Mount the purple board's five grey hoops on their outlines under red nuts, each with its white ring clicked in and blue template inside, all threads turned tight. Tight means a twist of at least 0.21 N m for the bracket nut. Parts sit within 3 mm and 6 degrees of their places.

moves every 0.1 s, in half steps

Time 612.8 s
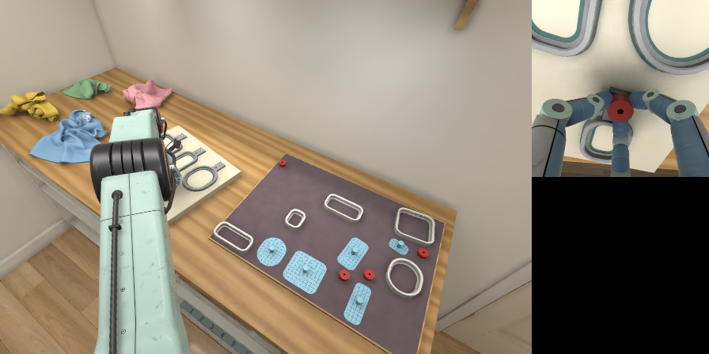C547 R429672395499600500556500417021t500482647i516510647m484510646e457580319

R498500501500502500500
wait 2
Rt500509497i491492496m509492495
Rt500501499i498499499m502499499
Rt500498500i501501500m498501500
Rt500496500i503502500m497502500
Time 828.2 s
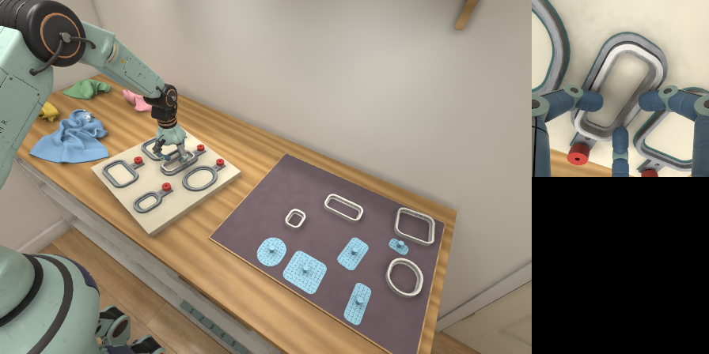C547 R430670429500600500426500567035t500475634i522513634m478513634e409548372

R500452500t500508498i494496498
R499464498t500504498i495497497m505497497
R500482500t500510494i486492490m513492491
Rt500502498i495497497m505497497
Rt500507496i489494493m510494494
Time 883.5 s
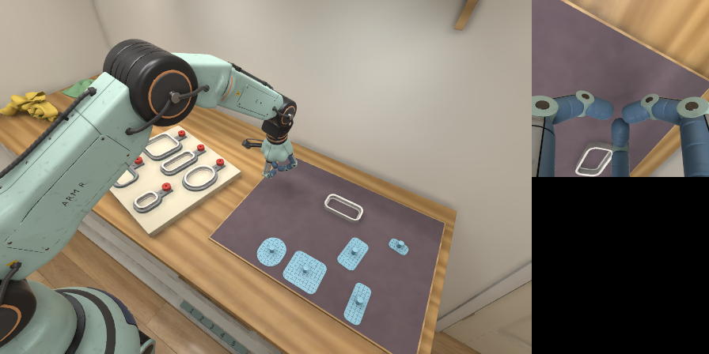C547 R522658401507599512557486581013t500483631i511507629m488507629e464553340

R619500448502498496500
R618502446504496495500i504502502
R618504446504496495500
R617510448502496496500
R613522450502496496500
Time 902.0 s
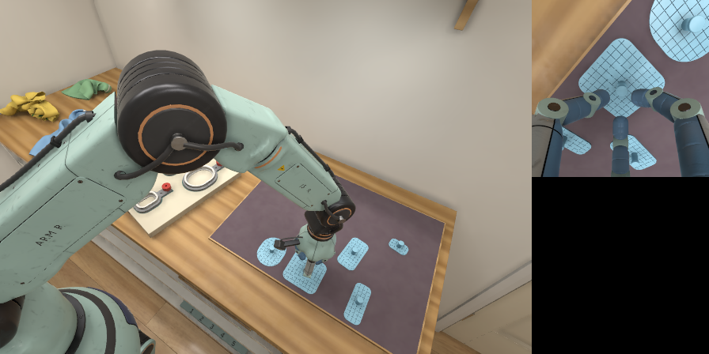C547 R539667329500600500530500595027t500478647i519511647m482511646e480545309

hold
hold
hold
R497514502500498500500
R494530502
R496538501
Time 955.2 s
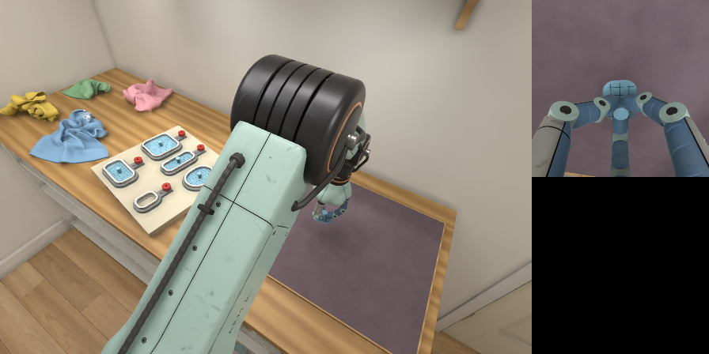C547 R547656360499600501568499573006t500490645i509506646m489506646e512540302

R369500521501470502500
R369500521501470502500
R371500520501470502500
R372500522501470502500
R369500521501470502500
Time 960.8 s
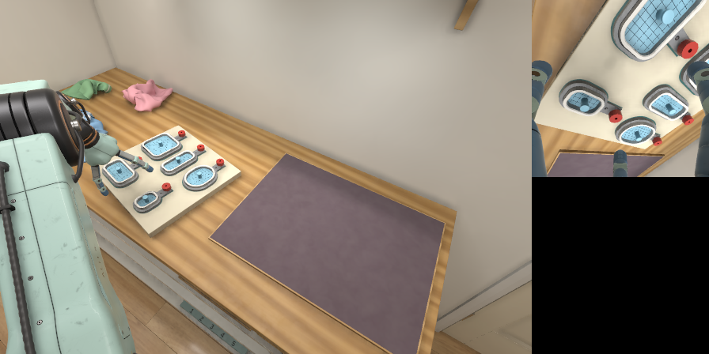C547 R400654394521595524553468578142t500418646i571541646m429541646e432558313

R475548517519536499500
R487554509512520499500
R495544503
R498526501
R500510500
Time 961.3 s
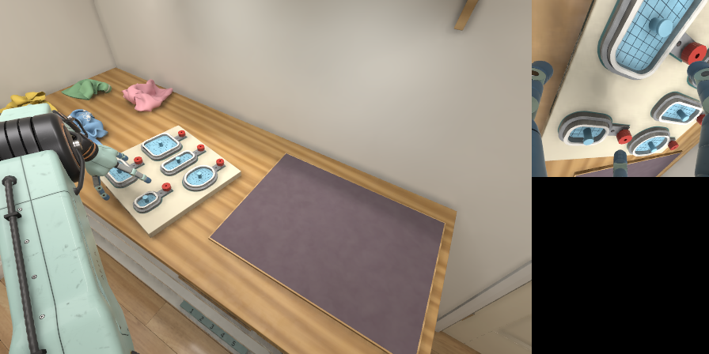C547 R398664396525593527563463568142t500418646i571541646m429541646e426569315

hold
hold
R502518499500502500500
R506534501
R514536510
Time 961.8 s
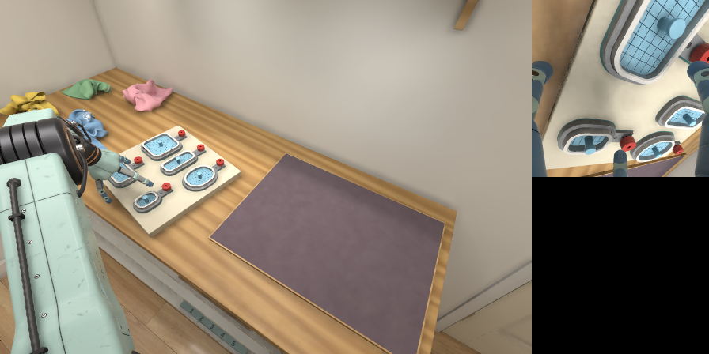C547 R399669396526593527564463568142t500418646i571541646m429541646e426571316

R523526523
R532514534
R538504542
R543500546t500507503
R546500551t500516508
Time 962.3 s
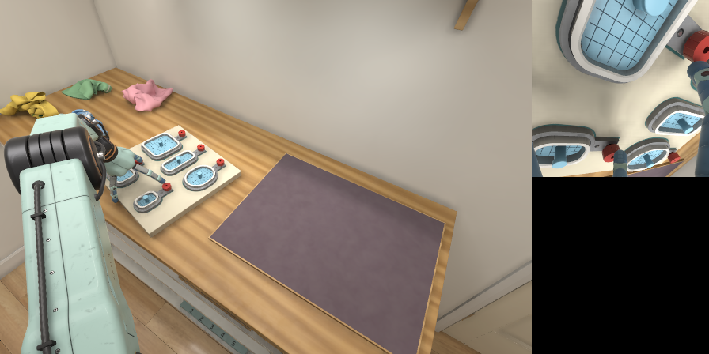C547 R406672404525593526563464568142t500395633i571541646m429541646e430577320

R553498556t500527514
R556498558t500536518
R551500555t500544521
R547500548t500550522
R535500534t500553520
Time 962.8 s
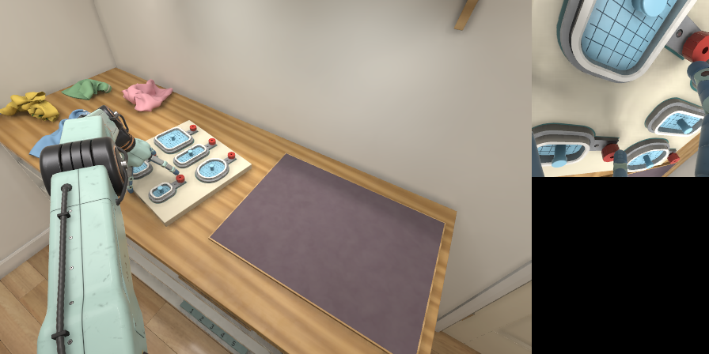C547 R415671414524594525564465569142t500401638i571541646m429541646e435585324

R525500522505500497500t500554517
hold
hold
Rt500543511
Rt500540510
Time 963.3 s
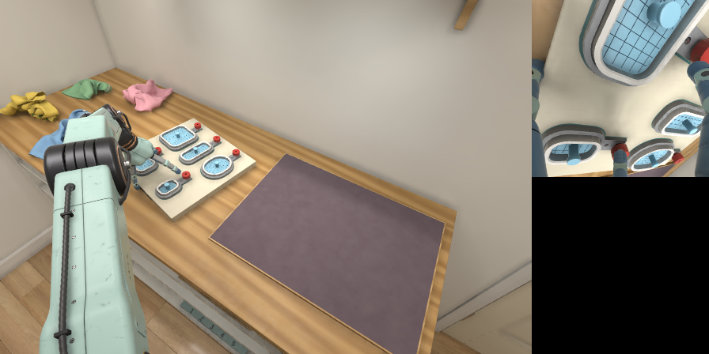C547 R416671414524594525564466569142t500414645i571541646m429541646e436585325

hold
R513504513
R504500502
R494492487503494493500t500535507
R490472471496478493500t500531505
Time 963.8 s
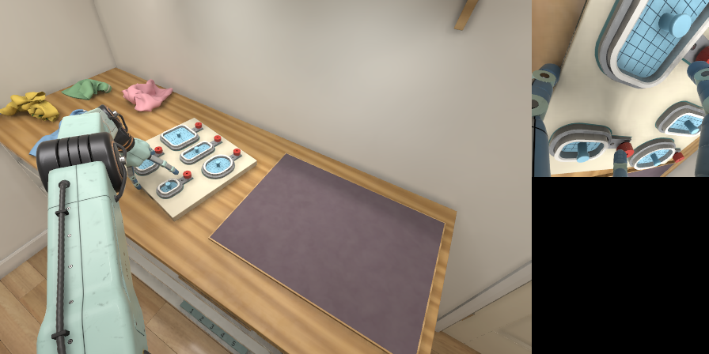C547 R414670412524594525561465571141t500429651i571541646m429541646e435582324

R490450456487462495500t500524503
R496438455481450496500t500515501
R500438457476444497500t500484497
R503438462476442497500t500473495
R507438464477440499500t500474494
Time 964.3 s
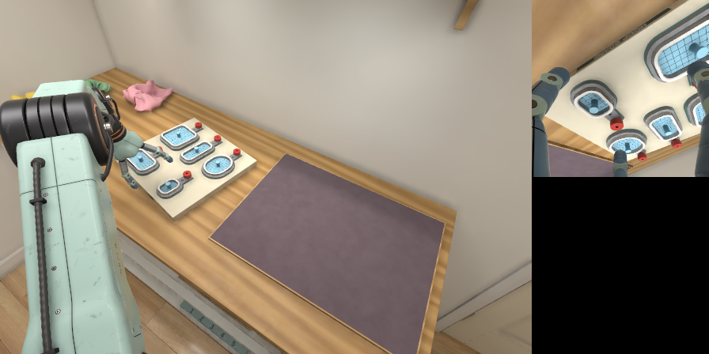C547 R413654400516597517518480596141t500428650i571541646m429541646e439562319

R507436464478440503500
R507436464479440505500t500494498
R509438463481440503500
R507438464482440505500
R506440467483444507500
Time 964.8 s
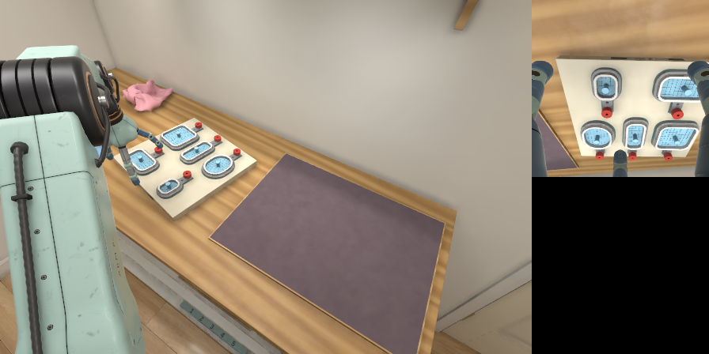C547 R415638390505600506463496593142t500418647i571541646m429541646e445547313

R507446471486450507500
R506460477489462505500
R503474483493474504500
R500488493497488502500
hold
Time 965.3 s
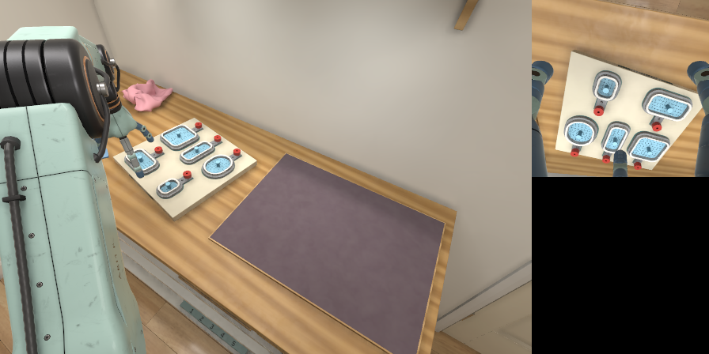C547 R416630385500600500440500580142t500418647i571541646m429541646e448541309

R500500500
hold
hold
hold
hold
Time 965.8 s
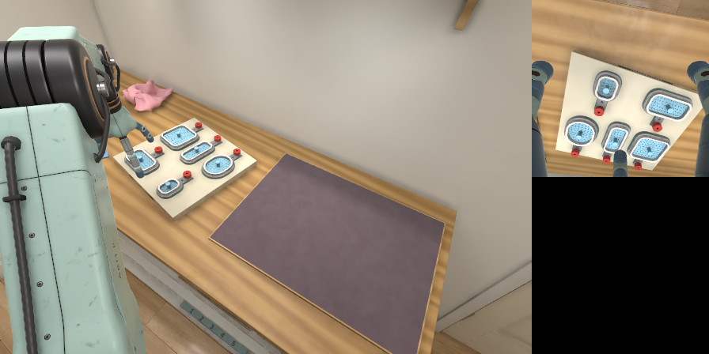C547 R416630385500600500440500580142t500418647i571541646m429541646e448541310

hold
hold
hold
hold
hold
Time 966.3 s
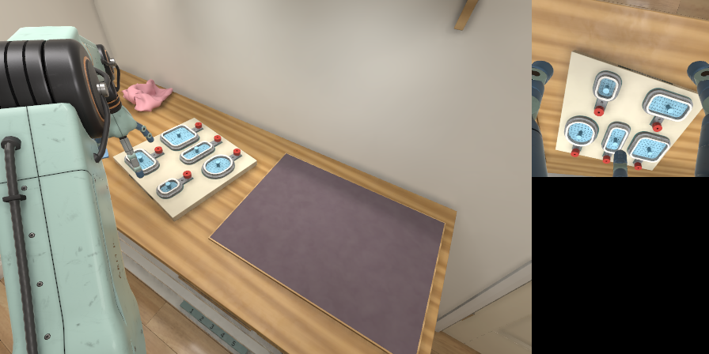C547 R416630385500600500440500580142t500418647i571541646m429541646e448541310

done
